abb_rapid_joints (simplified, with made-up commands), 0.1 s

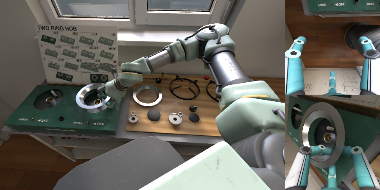R joints 95 35 -111 117 -134 48 32, 515 -36 91, 37 48 -79, -48 -63 -61, 0, tips 0 -9 131, 5 2 131, -5 2 131. L joints 125 64 -104 106 -117 129 -93, 419 370 286, 0 0 -100, 0 -100 0, 142, tips 0 82 147, 71 -41 147, -71 -41 147. Torso joints 306. Base. Head -25 49. Camera 96 -32 558, 59 -28 -75, -43 -90 0
T_ROB_R: MoveAbsJ [95.4,35.4,-111.3,117.1,-134.3,48.2,31.9], v10, fine, tool0;
T_ROB_R: g_MoveTo 0.0;
T_ROB_R: Set_thumb [0.0,-9.2,130.9];
T_ROB_R: Set_index [5.4,2.5,130.6];
T_ROB_R: Set_middle [-5.2,2.2,130.9];
T_ROB_L: MoveAbsJ [125.0,63.7,-103.7,106.2,-116.7,129.0,-93.5], v10, fine, tool0;
T_ROB_L: g_MoveTo 142.1;
T_ROB_L: Set_thumb [0.0,82.0,146.6];
T_ROB_L: Set_index [71.1,-41.0,146.5];
T_ROB_L: Set_middle [-71.1,-41.0,146.5];
Set_torso [306.0];
Set_base [0.0,0.0,0.0];
Set_head [-25.4,48.6];

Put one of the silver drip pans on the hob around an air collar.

T_ROB_R: MoveAbsJ [93.3,35.4,-111.2,116.9,-137.5,48.0,33.1], v100, fine, tool0;
T_ROB_R: g_MoveTo 13.6;
T_ROB_R: Set_thumb [0.0,6.7,118.2];
T_ROB_R: Set_index [-16.6,-9.2,108.1];
T_ROB_R: Set_middle [17.5,-9.4,107.3];
Set_base [-0.1,-0.1,0.0];
